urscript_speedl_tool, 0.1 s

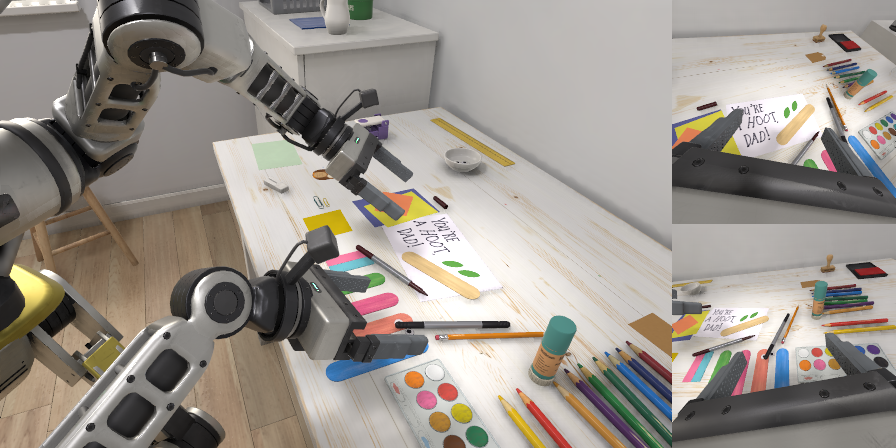R 55 380 353, 81 46 36, 45 -10 -89, 110. L 101 366 600, 79 58 -20, -24 0 -97, 110. Camera 488, 0 58 81, 100 1 0

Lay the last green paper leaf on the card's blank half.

halt
